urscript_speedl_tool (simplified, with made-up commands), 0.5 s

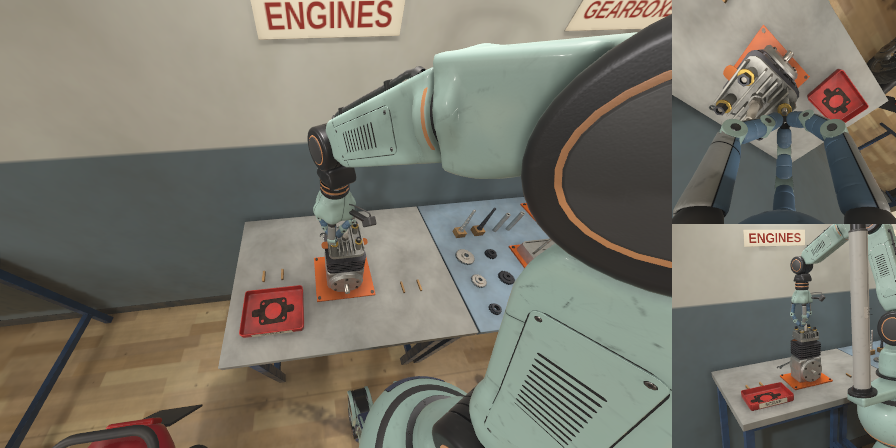R -3 456 348, -1 100 0, -93 -1 -36, 7, tips 0 -10 146, 11 6 146, -11 7 146. Base. Head -8 50. Camera 744, 0 77 64, 100 0 0

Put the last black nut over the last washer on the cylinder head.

speedl(in_tool([0.001, -0.001, 0.032, 0.01, 0.01, 0.05]), a=5)
rq_move(255)
set_thumb([0.000, 0.000, 0.000])
set_index([0.000, 0.000, 0.000])
set_middle([0.000, 0.000, 0.000])
set_base([0.000, 0.000, 0.000])
set_head([0.00, 0.00])
